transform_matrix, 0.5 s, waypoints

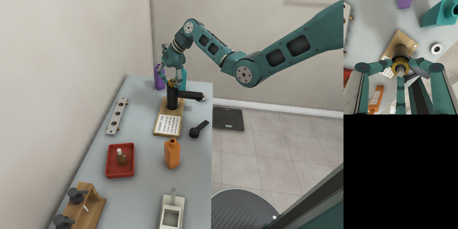R 591 -4 173, 0 0 -100, -76 -65 0, 44, tips 0 -31 151, 26 15 152, -26 15 151. Base. Camera 90 520 713, 48 -50 -72, -71 -71 1
matrix: 0.654 -0.756 -0.002 0.591 -0.756 -0.654 -0.003 -0.004 0.001 0.003 -1.000 0.173; gripper: 0.044; thumb: 0.000 -0.031 0.151; index: 0.026 0.015 0.152; middle: -0.026 0.015 0.151
base: 0.000 0.000 0.000

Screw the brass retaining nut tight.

matrix: 0.975 0.223 0.007 0.592 0.222 -0.975 0.001 -0.004 0.007 0.000 -1.000 0.174; gripper: 0.040; thumb: 0.000 -0.029 0.153; index: 0.024 0.014 0.153; middle: -0.024 0.013 0.153
